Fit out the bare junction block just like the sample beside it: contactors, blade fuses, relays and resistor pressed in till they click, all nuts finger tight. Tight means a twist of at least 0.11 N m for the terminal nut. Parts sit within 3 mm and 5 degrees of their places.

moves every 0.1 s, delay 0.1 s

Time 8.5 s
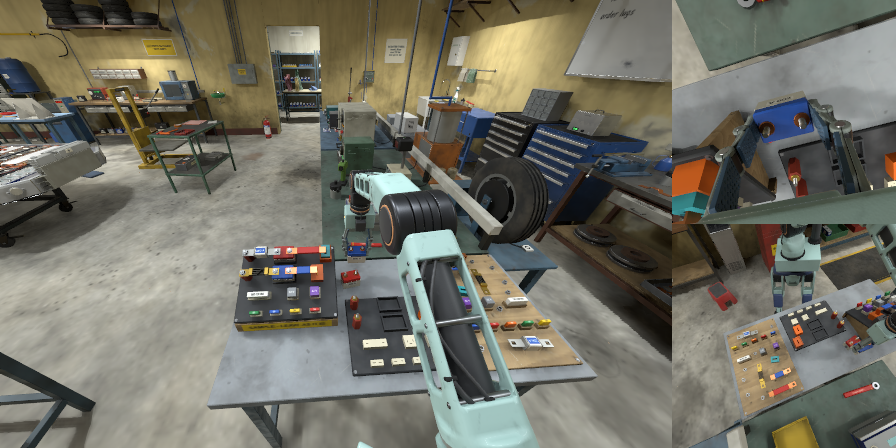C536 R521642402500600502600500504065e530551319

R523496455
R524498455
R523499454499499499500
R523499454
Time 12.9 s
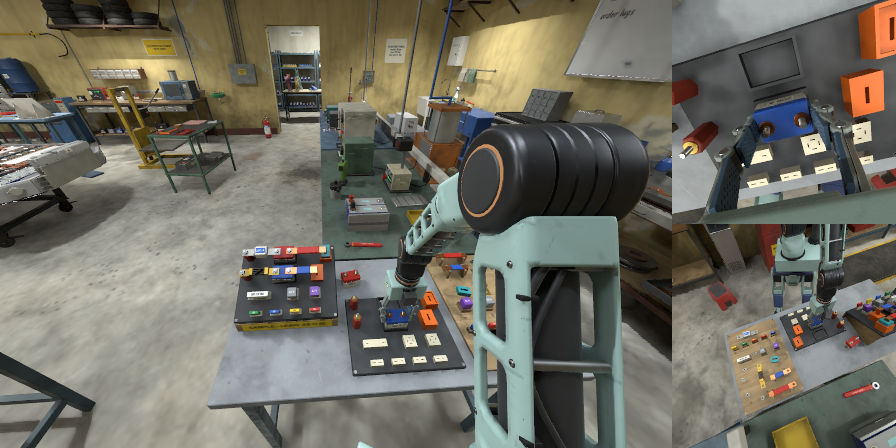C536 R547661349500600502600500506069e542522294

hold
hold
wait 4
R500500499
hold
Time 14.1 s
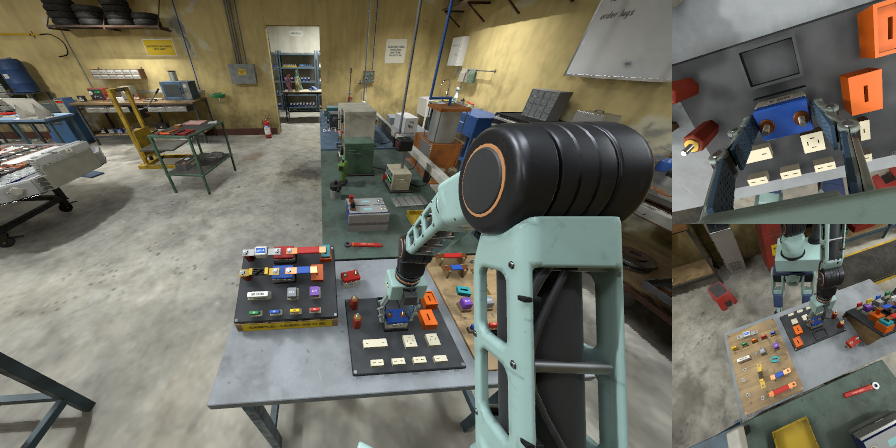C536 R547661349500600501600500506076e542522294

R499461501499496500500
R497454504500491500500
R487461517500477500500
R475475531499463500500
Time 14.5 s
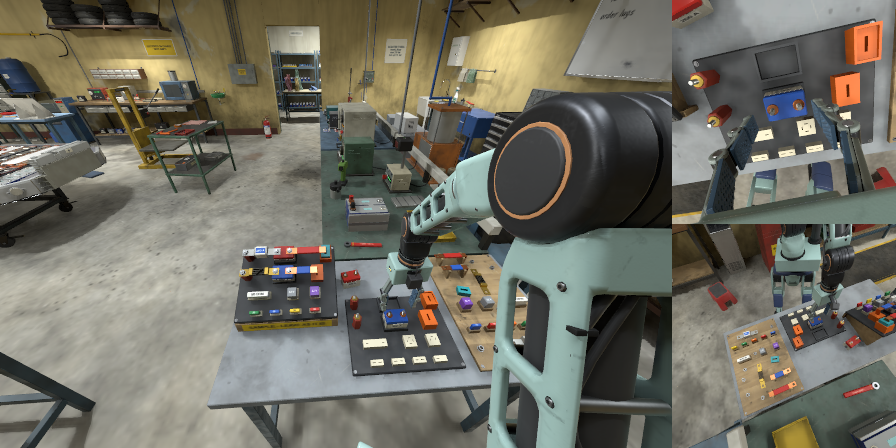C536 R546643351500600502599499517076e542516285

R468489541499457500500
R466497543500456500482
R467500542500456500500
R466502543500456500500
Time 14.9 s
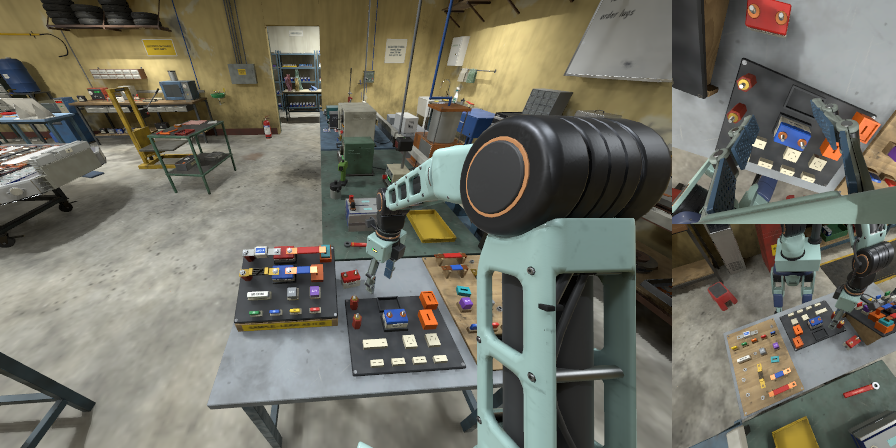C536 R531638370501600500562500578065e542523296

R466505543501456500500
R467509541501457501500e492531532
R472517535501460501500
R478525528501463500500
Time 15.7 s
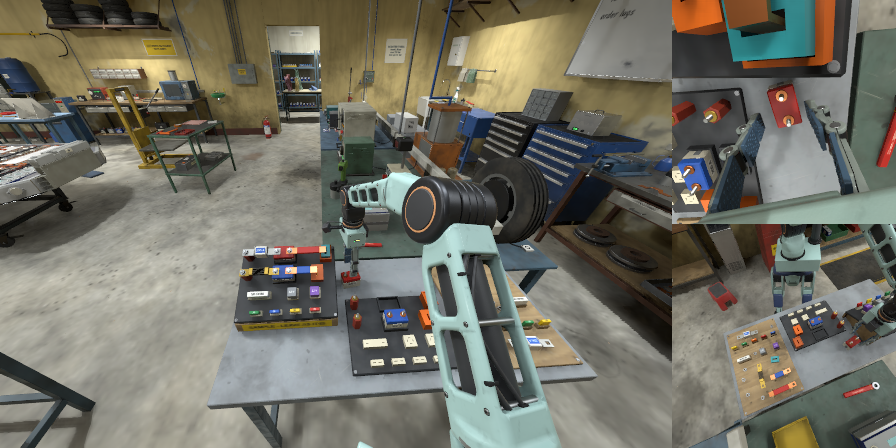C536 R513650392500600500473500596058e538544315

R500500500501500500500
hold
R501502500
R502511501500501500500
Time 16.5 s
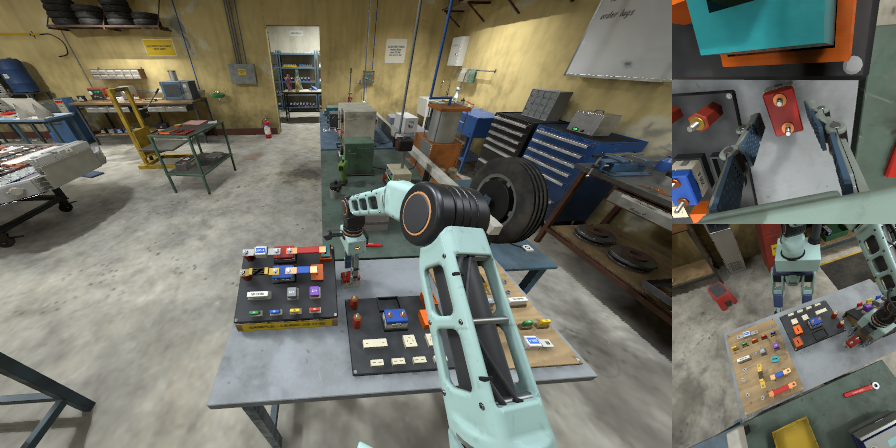C536 R514658392500600501474499597058e538547317

R500513500
R500508500
R499505500
hold
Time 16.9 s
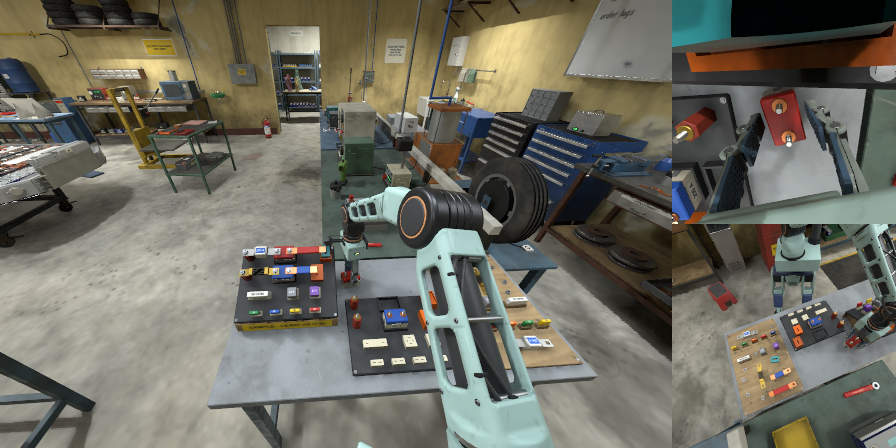C536 R514663392500600501474499597058e538550319

hold
R501500500501500500460
R500500500500500500460
R500500500500500500460
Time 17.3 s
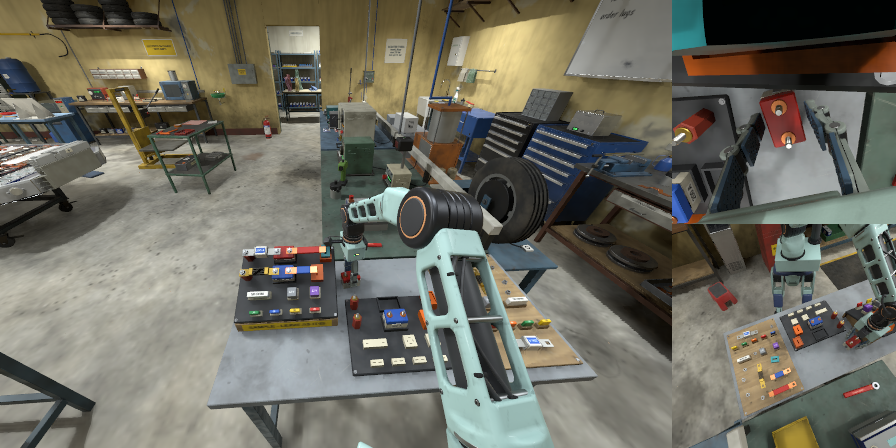C536 R514664392500600502474499597054e538550319

R500500500500500500460
R500500500500500500490
R500500500500500500490
R500500500500500500490
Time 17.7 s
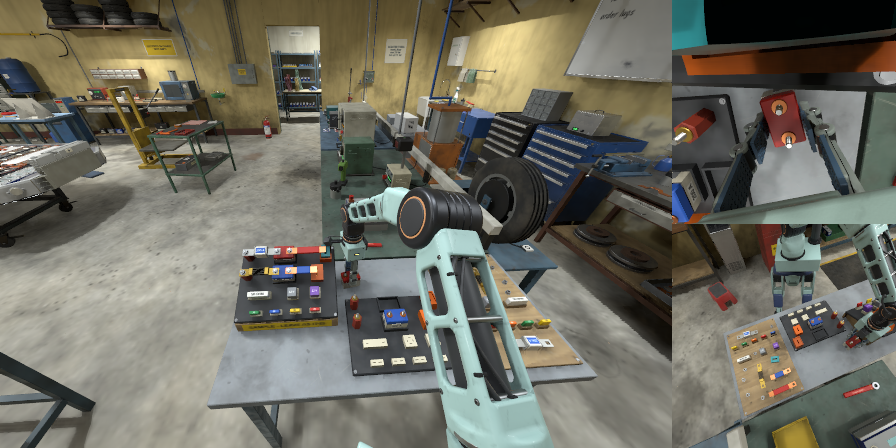C536 R514664392500600501474499597041e538550319

hold
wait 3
R500490500
R503480498500501500500
R513474489500503500500
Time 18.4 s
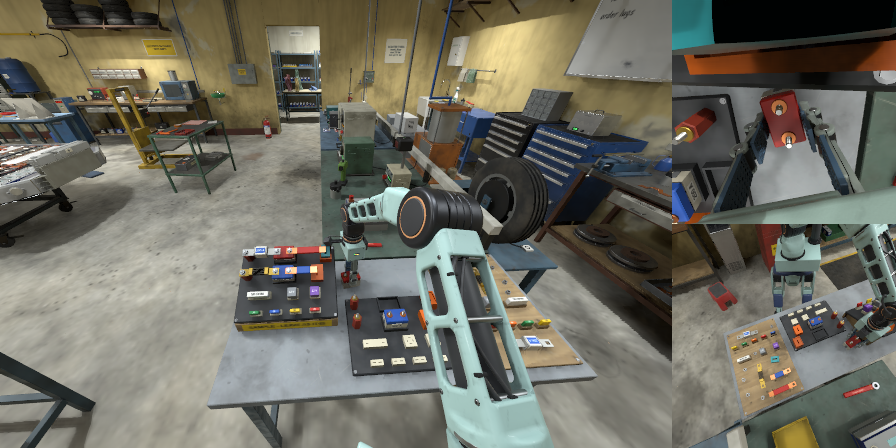C536 R514663392500600501474499597041e538549319

R526476478500505500500
R535484473500506500500
R538491470499506500500
R538496469499506500500
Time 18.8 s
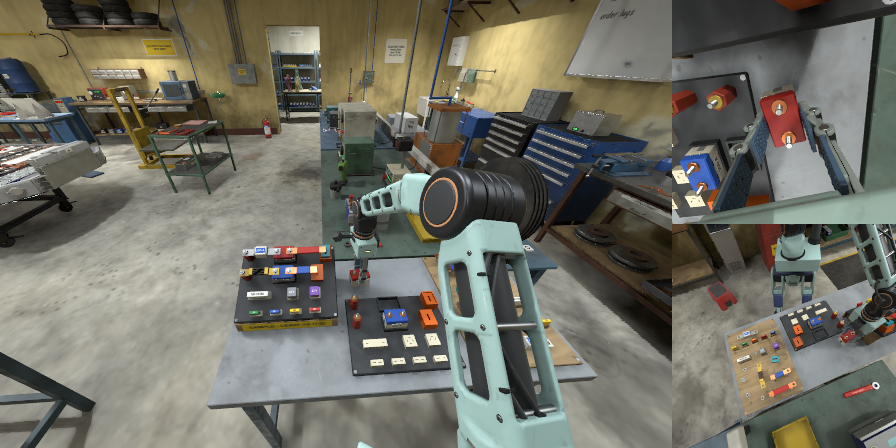C536 R524654384500600502480498598041e544538311

R538497469499506500500
R535499471499506500500
R530502475499505500500
R520505483499503500500
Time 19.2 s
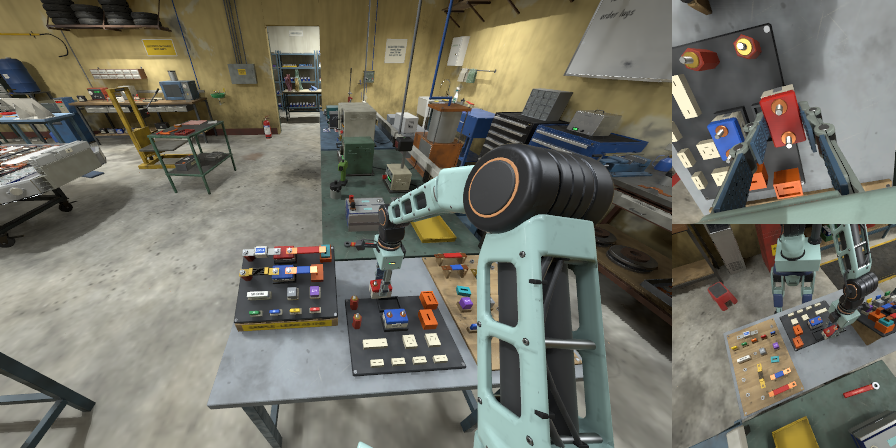C536 R540653371500600501489499599041e552529302

R512506490500502499500
R505505496500501499500
R502503499
hold
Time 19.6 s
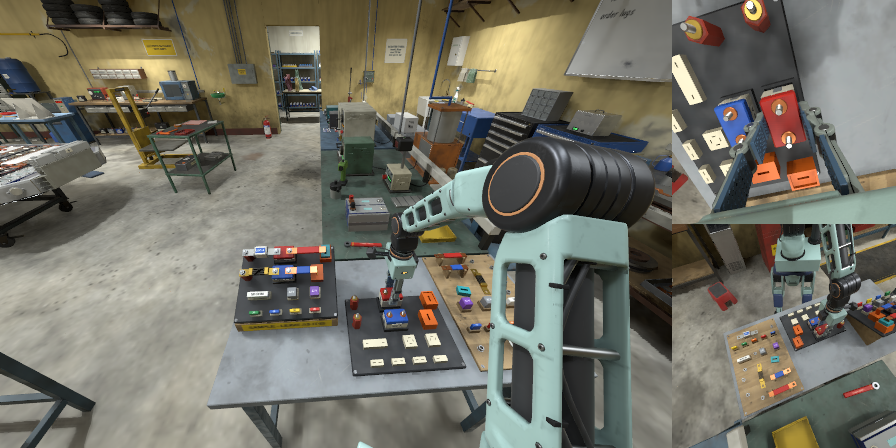C536 R546656366500600501493499600041e554528300

hold
hold
R499500500
R499501500500500499500
R499502500
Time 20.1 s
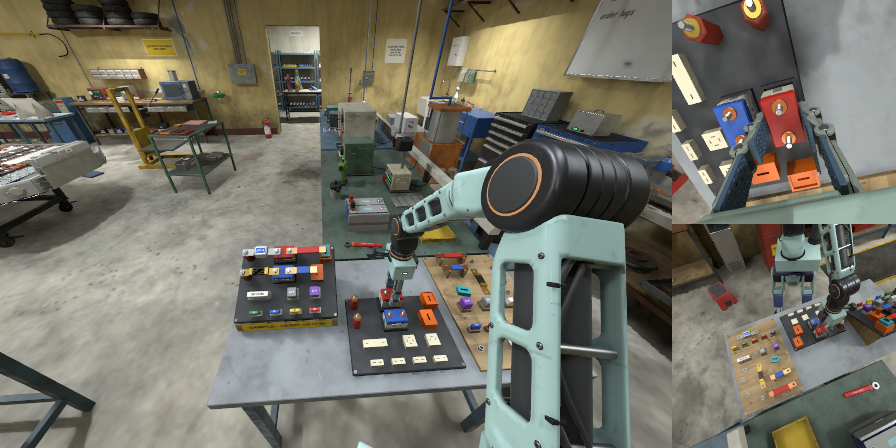C536 R546656366500600501493499600041e554528300

R499503499
R500504499
R500504500
hold
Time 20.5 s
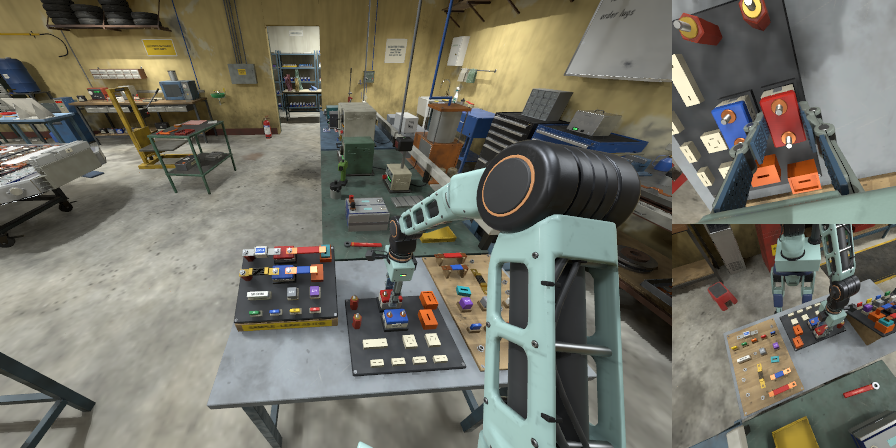C536 R546658366501600501493499600041e554529301

hold
hold
hold
hold
R500505500
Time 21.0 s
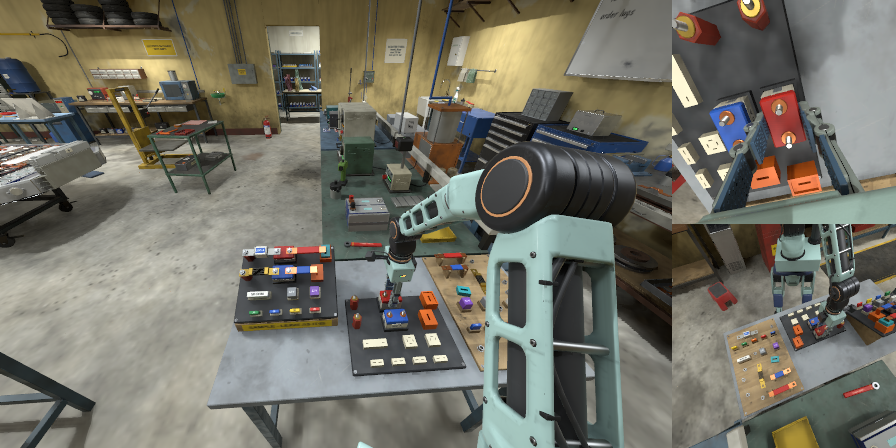C536 R546659366501600501493499600041e553529301

R500511500
R500512500
R500511499
R500512499
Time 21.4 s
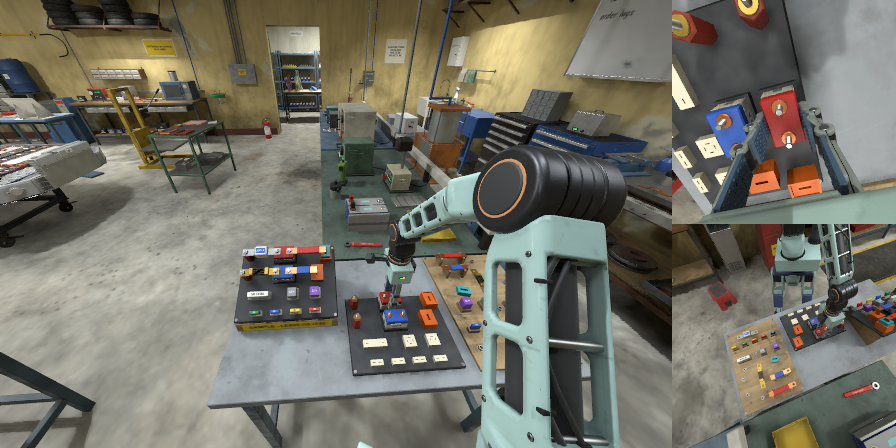C536 R546661366501600501493499600041e554531303

hold
hold
R500506499
R500500499
R500498499
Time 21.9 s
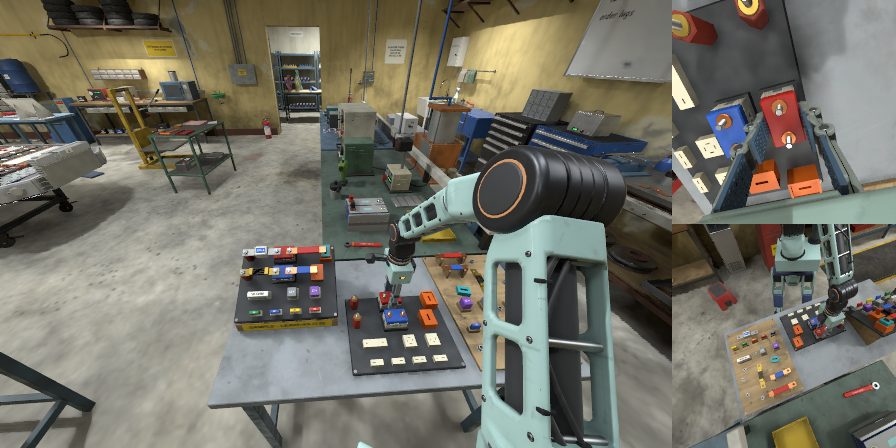C536 R546661366501600501493499600041e554530303

R500497499
R500496499
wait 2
R500497499500500500511
hold
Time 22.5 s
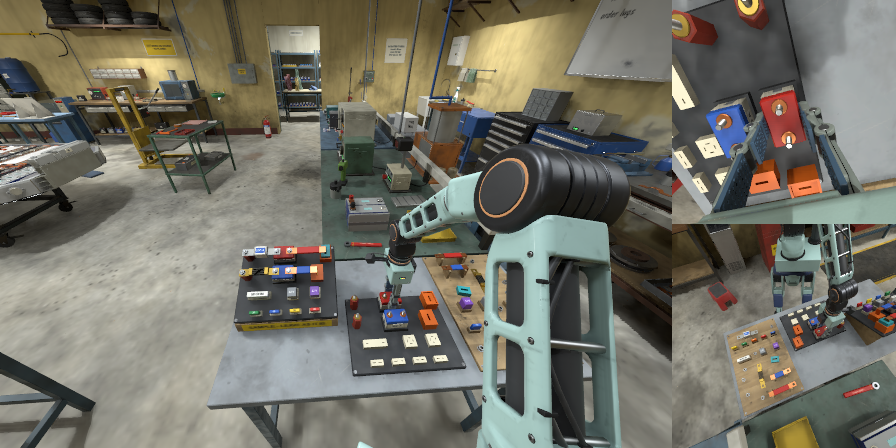C536 R546661366501600501493499600042e554530302

hold
hold
hold
hold
R500488500
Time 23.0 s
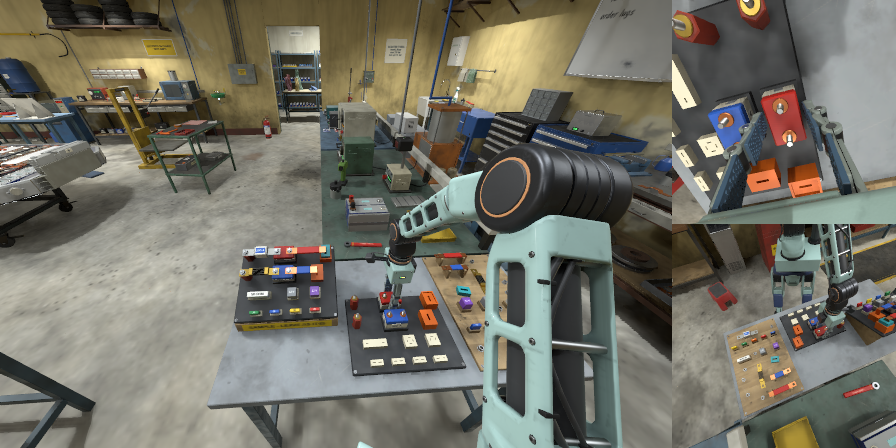C536 R546660366501600501493499600052e554530302

R501474500500500501500
R505461499
R513457498
R530469494
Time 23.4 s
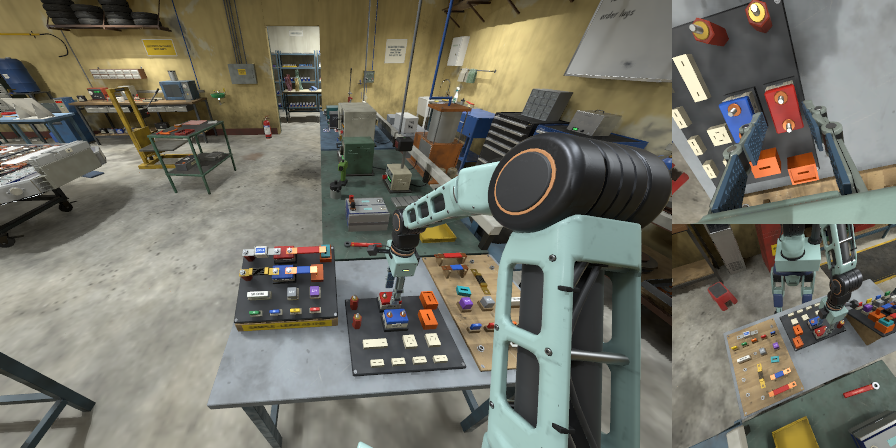C536 R547650366500600501493499600052e554525297

R546484491
R555495490
R555499490499500500473
R555501490
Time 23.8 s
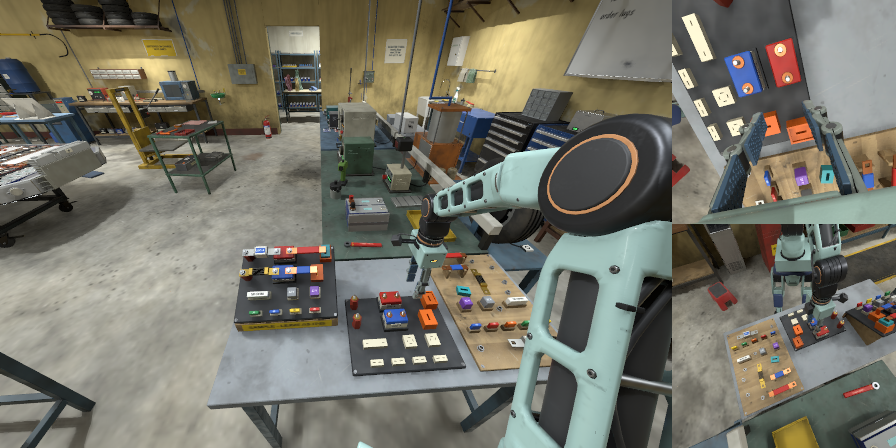C536 R567641362500600501493499600052e563521288

R555501490
R555500489e517503496
R554500489
R555500490
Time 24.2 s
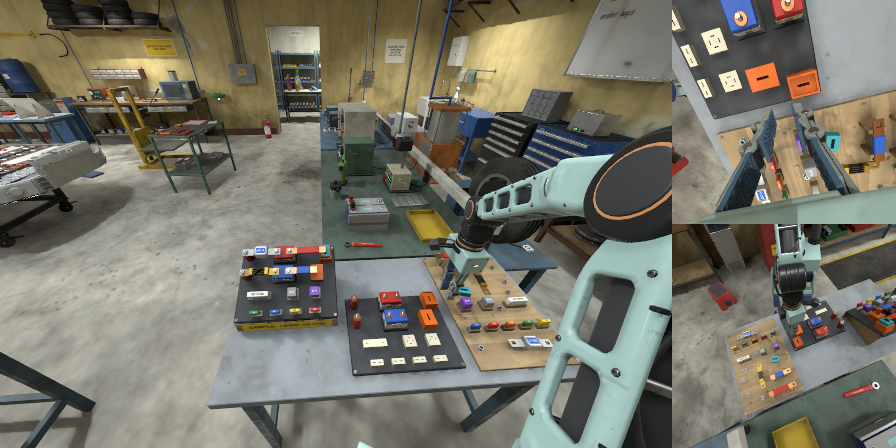C536 R591641357500600500493500600025e571523286

R555501490
R555500490
R554500490
R555500489
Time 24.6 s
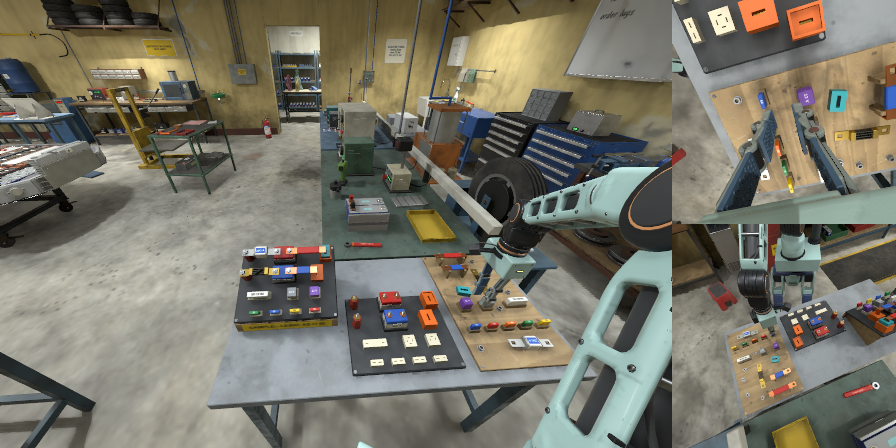C536 R612641353500600500493500600025e579526286

R554502490
R553506490
R552513491
R542524492
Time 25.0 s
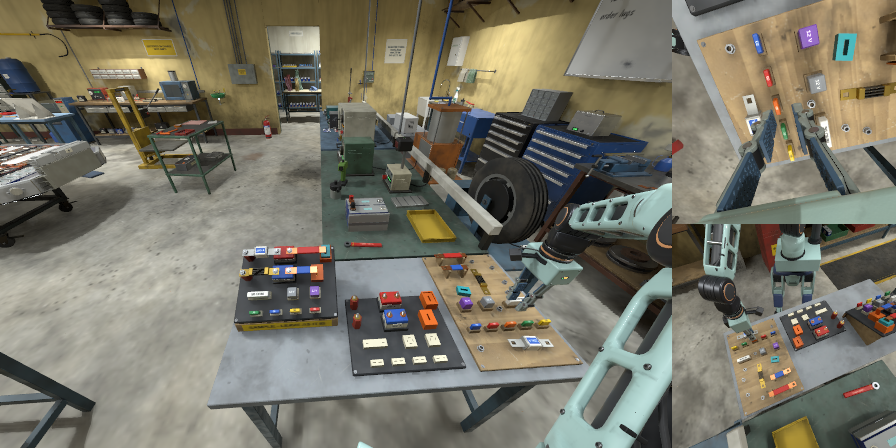C536 R639643348500600500493500600025e594536285

R531531494
R517529497
R506520499
R501510500
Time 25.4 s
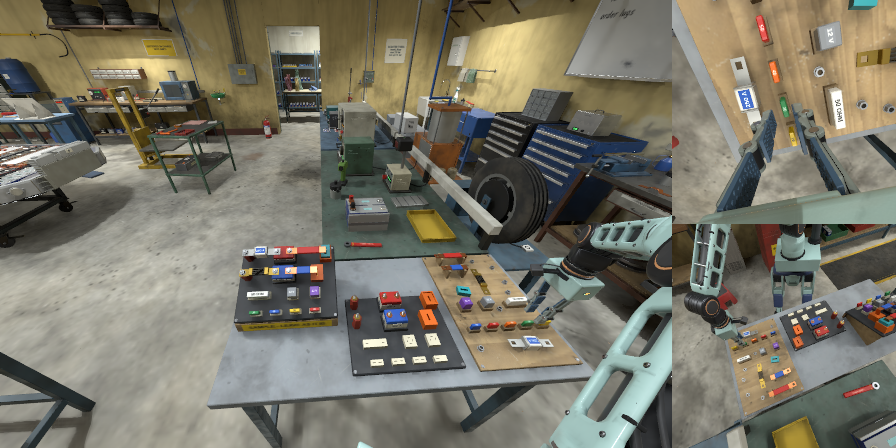C536 R650653346500600500493500600025e600543287

hold
hold
hold
hold
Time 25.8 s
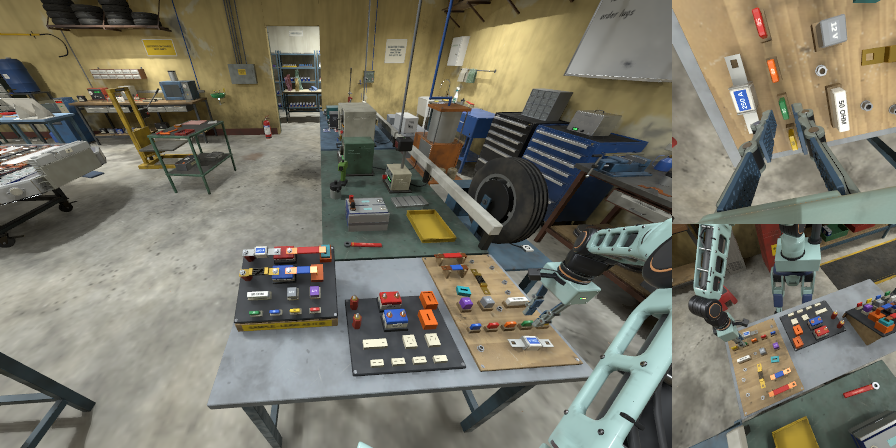C536 R651656346501600500493500600025e600544287

R500508500
R499516500
R499517499
R500513500
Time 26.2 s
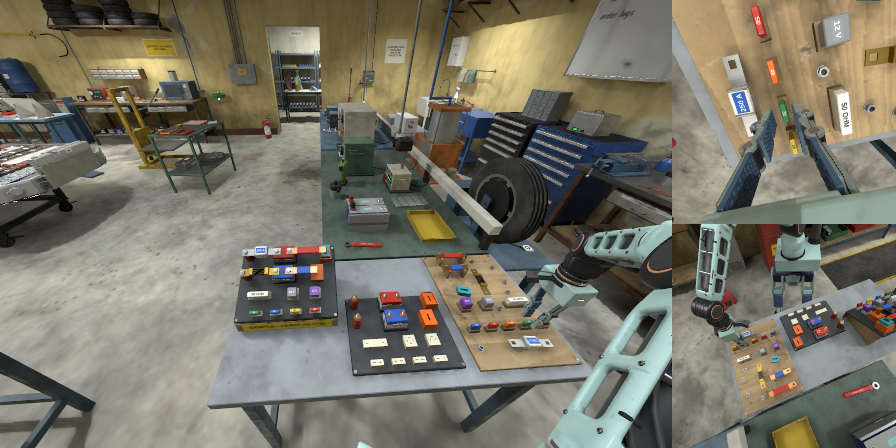C536 R651659346500600500493500600025e601546288

R500509500
R500504500
R500501500
hold
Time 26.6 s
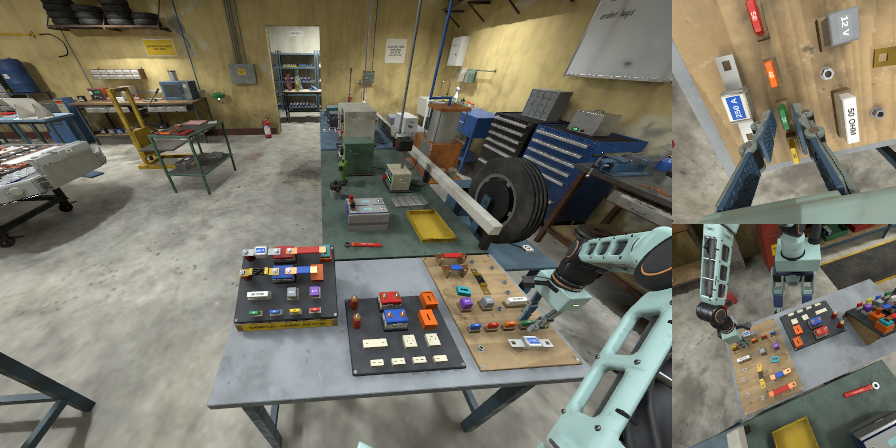C536 R651663346500600500493500600025e602547289

R500500500500500500475
hold
hold
hold
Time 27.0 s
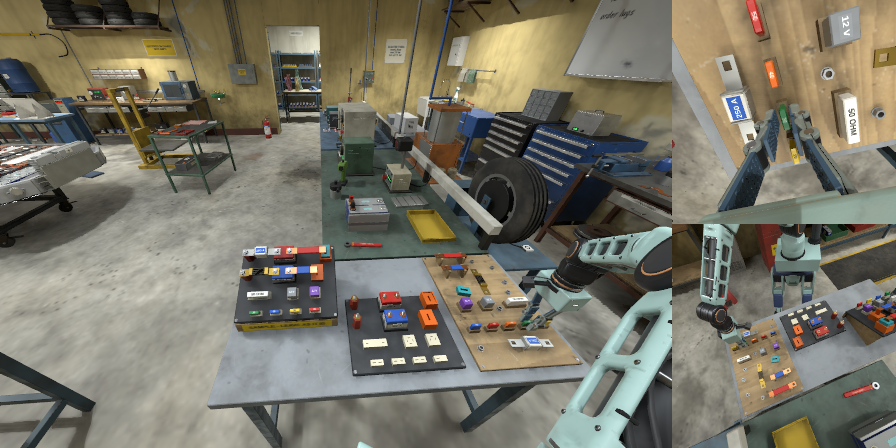C536 R651663346500600500493500600012e602547289

hold
hold
hold
hold
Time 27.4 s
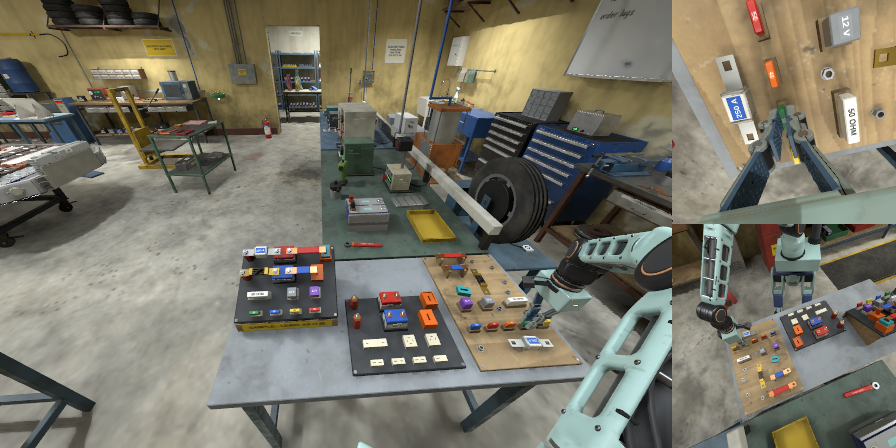C536 R651663346500600500493500600008e602547289

R500488500
R498476500
R485469497
R471471493
